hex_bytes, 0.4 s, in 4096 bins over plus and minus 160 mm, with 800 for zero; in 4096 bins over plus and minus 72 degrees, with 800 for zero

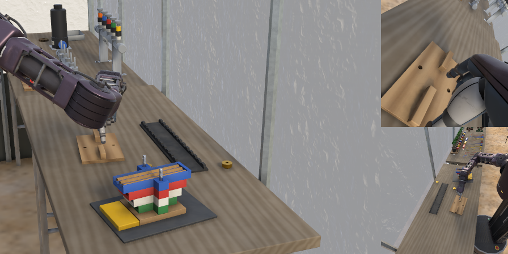R -240 600 1528, -1 100 0, -25 0 97, 60, tips 13 -11 103, 13 88 104, 6 37 62, -9 34 55, -18 33 50. Base. Camera 676, 1 35 94, 100 -2 0

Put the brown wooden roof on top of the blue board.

7F68298A78007FA7FC3F5800800800800800800800800800800800800800800800800800800
